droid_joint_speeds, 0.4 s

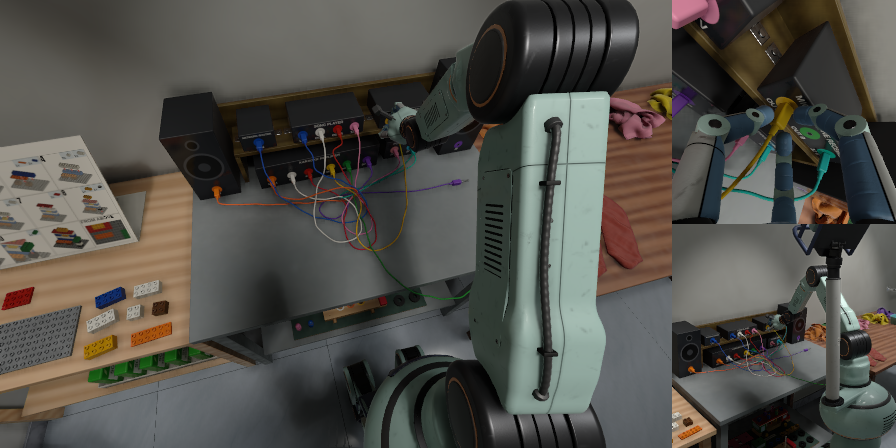R joints 14 35 102 -16 -22 74, 671 -156 165, 82 -12 -56, 15 -90 41, 24, tips 0 -20 147, 17 10 146, -18 10 147. Torso joints 260. Base. Head -15 58. Camera 40 192 714, 51 -14 -85, -26 -97 0

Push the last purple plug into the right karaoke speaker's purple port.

[-0.09, -0.23, 0.30, 1.04, -0.03, -0.71, 0.83, 0.000, 0.000, 0.000, 0.003, 0.002, 0.003, 0.000, 0.000, 0.000, 0.000, 0.000, 0.000, 0.000, 0.00, 0.00]
